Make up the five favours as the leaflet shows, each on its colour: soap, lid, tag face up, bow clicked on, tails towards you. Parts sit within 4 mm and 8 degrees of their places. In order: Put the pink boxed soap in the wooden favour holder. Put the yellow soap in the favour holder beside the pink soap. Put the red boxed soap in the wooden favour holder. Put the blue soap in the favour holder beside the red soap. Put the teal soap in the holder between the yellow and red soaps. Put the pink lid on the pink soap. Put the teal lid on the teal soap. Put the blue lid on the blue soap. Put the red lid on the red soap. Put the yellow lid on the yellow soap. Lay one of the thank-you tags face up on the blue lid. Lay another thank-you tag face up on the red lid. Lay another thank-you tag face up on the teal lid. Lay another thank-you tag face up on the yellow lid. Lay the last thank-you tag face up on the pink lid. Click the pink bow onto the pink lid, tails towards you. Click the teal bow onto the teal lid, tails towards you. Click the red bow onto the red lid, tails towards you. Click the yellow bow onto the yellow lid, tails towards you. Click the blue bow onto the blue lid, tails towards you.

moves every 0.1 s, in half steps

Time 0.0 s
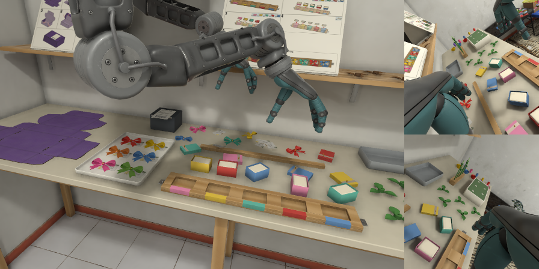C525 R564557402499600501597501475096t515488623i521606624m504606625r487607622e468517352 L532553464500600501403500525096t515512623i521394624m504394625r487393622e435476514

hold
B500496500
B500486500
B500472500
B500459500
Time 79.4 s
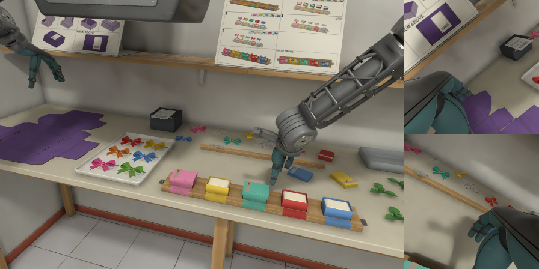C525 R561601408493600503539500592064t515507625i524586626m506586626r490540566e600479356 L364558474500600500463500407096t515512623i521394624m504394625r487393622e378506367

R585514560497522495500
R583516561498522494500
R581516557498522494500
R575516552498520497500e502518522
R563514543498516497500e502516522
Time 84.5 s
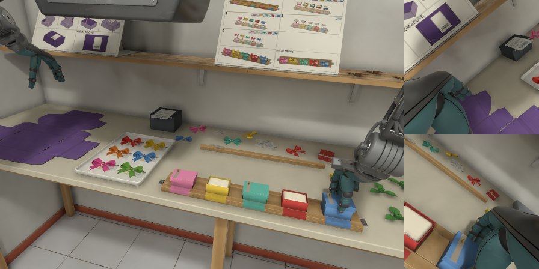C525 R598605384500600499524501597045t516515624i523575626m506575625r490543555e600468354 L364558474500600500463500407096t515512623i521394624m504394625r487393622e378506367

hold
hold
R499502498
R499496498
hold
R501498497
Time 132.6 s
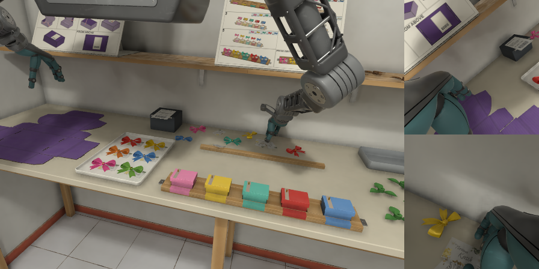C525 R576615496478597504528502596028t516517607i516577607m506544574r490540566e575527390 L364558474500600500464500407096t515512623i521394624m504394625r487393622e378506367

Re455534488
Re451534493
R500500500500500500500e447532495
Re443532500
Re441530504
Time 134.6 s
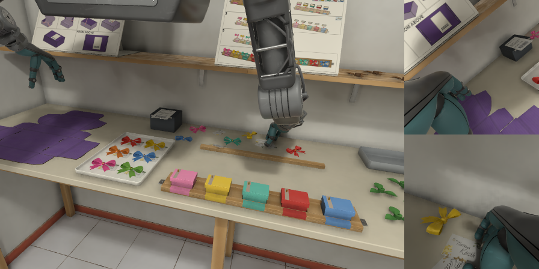C525 R577620497467594508529502596028t517517606i516577607m506544574r490540566e551540395 L365558474500600500463500407096t515512623i521394624m504394625r487393622e378506367

hold
Rt499505500i500495500
hold
hold
R495508496501500502500t499503500i500495500
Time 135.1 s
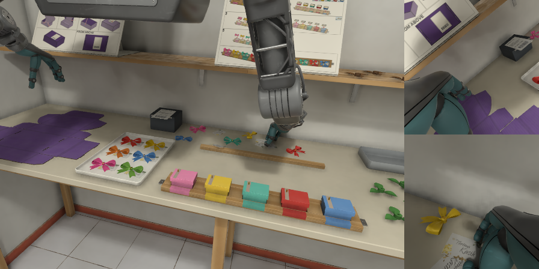C525 R577620497467594508529502596022t517520606i517572607m506544574r490540566e551539396 L364558474500600500463500407096t515512623i521394624m504394625r487393622e378506367

Ri500495500
Rt499501500
Rt499500500i500498499
Rt499503500i500496499m500500497r500500498
Rt499506499i501494498r500500497
Rm500500497
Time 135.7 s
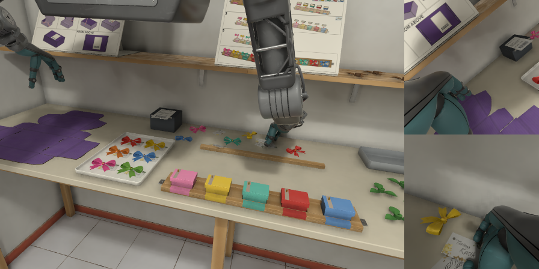C525 R576620497466594508529502596021t517521606i517571607m506544573r490540565e551539396 L364558474500600500464500407096t515512623i521394624m504394625r487393622e378506367

Rt499507499i501492498m500500497r500500497
Rm500500497r500500497
hold
Rt500507498m500500497r500500497
hold
Rm500500497r500501497
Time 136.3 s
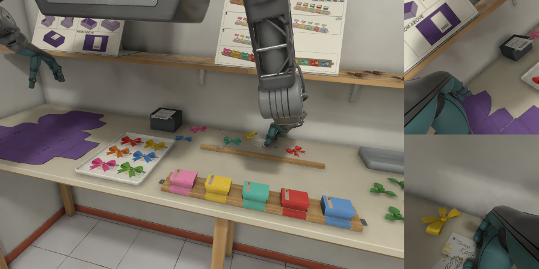C525 R577620497466594508529502596021t517521606i517571608m506544567r490540559e551539396 L364558474500600500463500407096t515512623i521394624m504394625r487393622e378506367

R496504498
R496496498m500500497r500501498
R497484495
R500472493t500505498i501493497m500501498r500501499
R507468477t500503500i501496499r500501499
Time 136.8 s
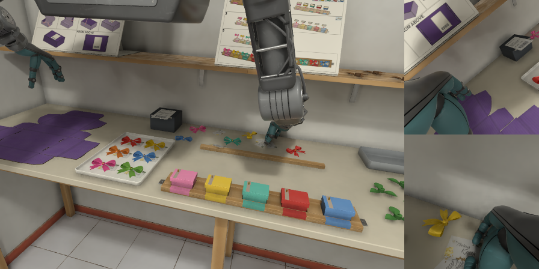C525 R576617496466594508529502596012t517527605i518564606m506544563r490542557e551540393 L364558474500600500464500407096t515512623i521394624m504394625r487393622e378506367

R512472455t500503500i500497500r500501499e497506450
R513482438t500501502i500498503m500499511r500498510
R507492458t500502501i500498502
R503498486t500503501i500497501
Rt500505500i500495500
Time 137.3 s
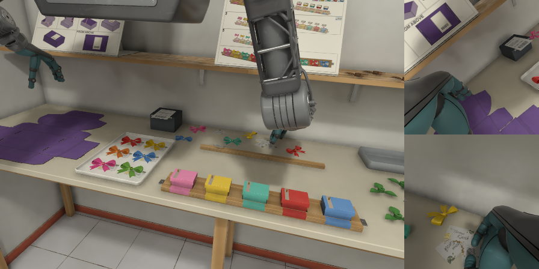C525 R578612486467594508529502596007t517530606i518561608m506543573r490540566e550541382 L364558474500600500463500407096t515512623i521394624m504394625r487393622e378506367

Rt500505500
Rt500504500i500495500
Rt500503500i500495500
Rt500491500i499513500
Rt498483500i498522499
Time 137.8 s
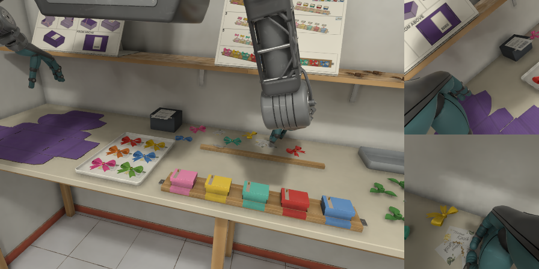C525 R578612486466594508529502596000t517536606i519555608m506543574r490540566e551541383 L364558474500600500463500407096t515512623i521394624m504394625r487393622e378506367

Rt499483500i498521499
Rt498489501
Rt500496500i499503500
hold
R500494500
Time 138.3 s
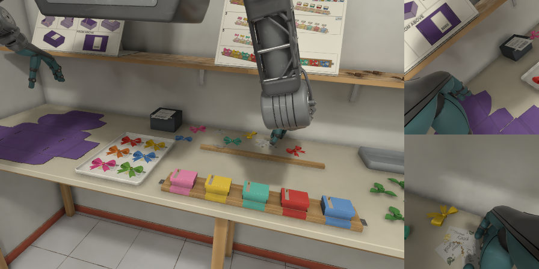C525 R578612486466594508529502596028t516517607i516577607m506543574r490540566e551541383 L364558474500600500464500407096t515512623i521394624m504394625r487393622e378506367

R500482500
R500472500
R500470500
R500474500
R500486500
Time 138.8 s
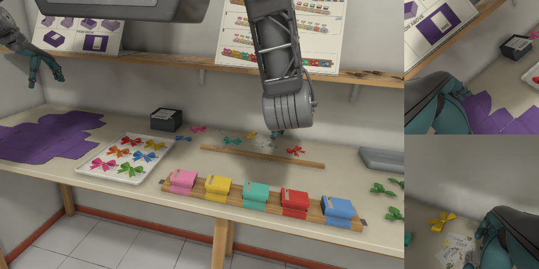C525 R578607486467594508529502596028t516517607i516577607m506543574r490540566e551540380 L364558474500600500464500407096t515512623i521394624m504394625r487393622e378506367

hold
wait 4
R501498502
hold
hold
hold
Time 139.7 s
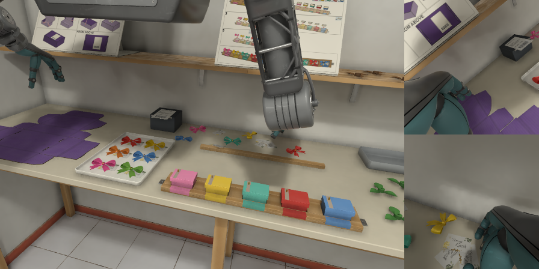C525 R578605486466594508529502596028t516517607i516577607m506543574r490540566e551540380 L364558474500600500463500407096t515512623i521394624m504394625r487393622e378506367

R498508511500496500500
R495516522500492500500
R493522533500490500500
R493528538500488500500
R492530536500488500500
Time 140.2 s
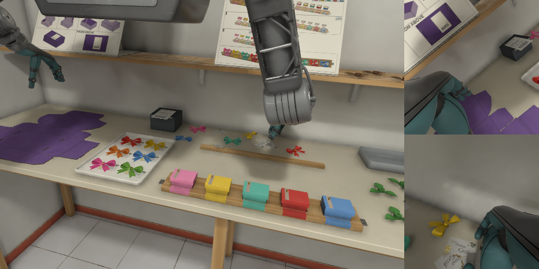C525 R577610492466594506522502598028t516517607i516577607m506543574r490540566e553540389 L364558474500600500464500407096t515512623i521394624m504394625r487393622e378506367

R494526532499490498500
R495522522499492498500
R497514514
R499508506
hold
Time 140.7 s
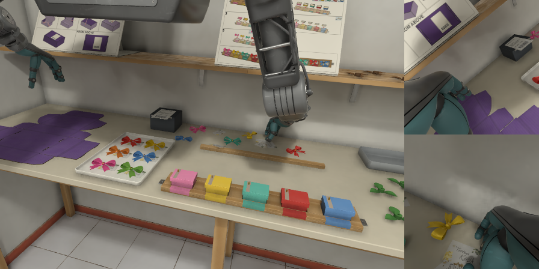C525 R576615498466594503516502599028t516517607i516577607m506543574r490540566e554538397 L364558474500600500464500407096t515512623i521394624m504394625r487393622e378506367

R500500500
hold
hold
R503508498
R508516497
R506520498
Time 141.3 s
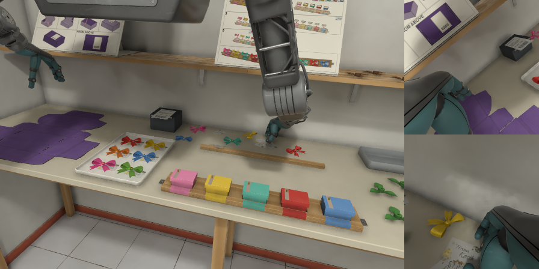C525 R577617497466594503516503599028t516517607i516577607m506543574r490540566e554538398 L364558474500600500463500407096t515512623i521394624m504394625r487393622e378506367

R503520501
R500520500
R500514500
hold
R498508497t499499500
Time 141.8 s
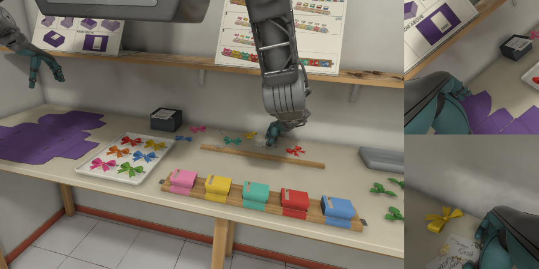C525 R577620498466594503516502599027t517517606i516576607m506543574r490540566e554537400 L364558474500600500463500407096t515512623i521394624m504394625r487393622e378506367

Rt499505500i500495500
hold
hold
Ri500496500
Ri500496501
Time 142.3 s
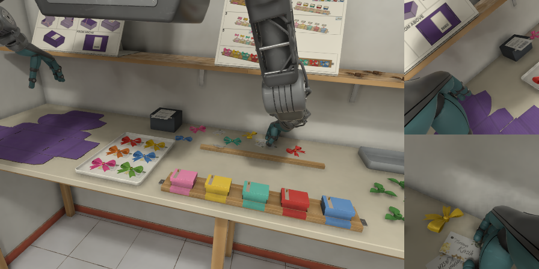C525 R577620498466594503516502599021t517522606i517572607m506543574r490540566e554538400 L364558474500600500464500407096t515512623i521394624m504394625r487393622e378506367

Rt499498500i500499500
Rt499501500i500498499m500500499r500500499
R497508495t500504499i501496498m500500497r500500497
Rt500506499i501494498
Ri501492498m500500497r500500497
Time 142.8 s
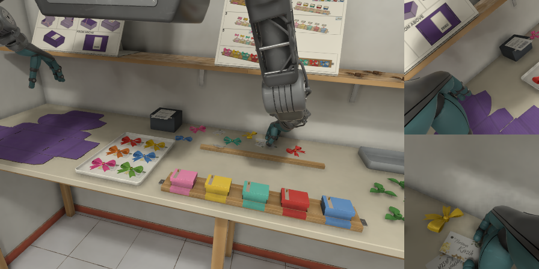C525 R577620498466594503516502599021t518522606i517571607m506544571r490540564e554538400 L364558474500600500463500407096t515512623i521394624m504394625r487393622e378506367

Rt499506499m500500497r500500497
Rm500500497
Rm500500497r500500497
hold
R498504497m500500497r500501497
R496496498
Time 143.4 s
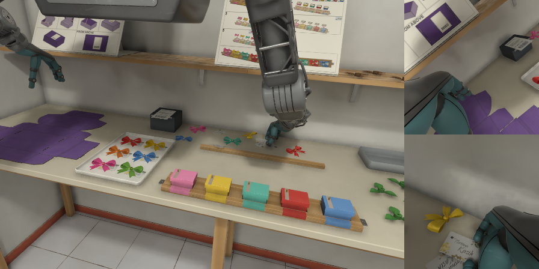C525 R577620498466594503516502599021t517522606i517571607m506544567r490540560e554538400 L364558474500600500463500407096t515512623i521394624m504394625r487393622e378506367

R497484495
R500470493t500504499i501494498m500501498r500501498
R505466478t500502499i500496499m500501498
R510470456i500497499m500501499r500501499
R514480429m500500501r500500501
